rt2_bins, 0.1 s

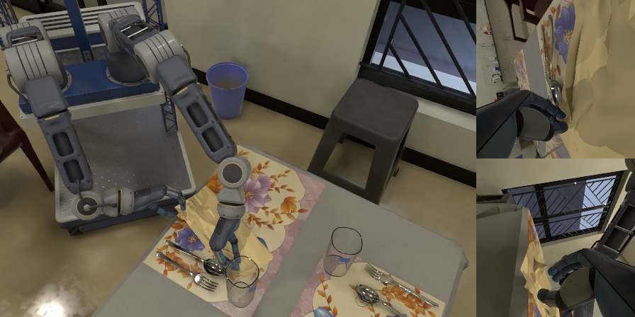R 759 175 39, 33 60 -73, -30 80 52, 23, tips 13 21 104, 18 57 105, 3 57 106, -11 57 102. L 935 282 34, 55 35 -76, -35 92 16, 0, tips 12 -36 104, 19 -48 106, 3 -43 104, -11 -48 103. Camera 1345 150 937, -60 19 -77, 28 96 2

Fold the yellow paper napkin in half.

0 129 130 128 129 128 128 208 128 129 128 128 127 128 128 127 128 128 127 128 128 128 130 126 128 128 181 128 129 128 128 128 128 128 127 128 129 126 127
